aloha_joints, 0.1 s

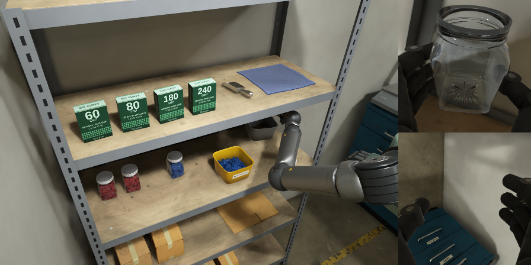R joints 62 62 -135 143 65 -69 36, 395 -231 28, 66 1 -75, 74 19 65, 86, tips 0 -53 145, 23 51 146, 0 52 147, -23 52 147. L joints 50 14 -61 78 24 -39 -32, 828 8 233, 98 -15 -11, 10 95 -31, 62, tips 0 44 145, 23 -36 147, 0 -36 147, -23 -36 147. Torso joints 838. Camera -202 879 957, 74 -35 -58, -43 -90 0
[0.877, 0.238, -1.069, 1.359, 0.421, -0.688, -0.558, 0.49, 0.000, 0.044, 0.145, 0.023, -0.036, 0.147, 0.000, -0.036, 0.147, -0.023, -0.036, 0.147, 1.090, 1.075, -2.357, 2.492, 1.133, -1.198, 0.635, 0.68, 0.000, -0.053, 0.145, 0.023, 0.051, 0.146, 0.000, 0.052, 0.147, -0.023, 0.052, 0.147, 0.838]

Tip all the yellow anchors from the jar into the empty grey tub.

[0.804, 0.342, -1.007, 1.622, 0.337, -0.742, -0.520, 0.38, 0.000, 0.019, 0.141, 0.023, -0.022, 0.145, 0.000, -0.022, 0.145, -0.023, -0.022, 0.145, 1.090, 1.075, -2.357, 2.493, 1.134, -1.198, 0.634, 0.68, 0.000, -0.053, 0.145, 0.023, 0.052, 0.147, 0.000, 0.052, 0.147, -0.023, 0.051, 0.147, 0.838]
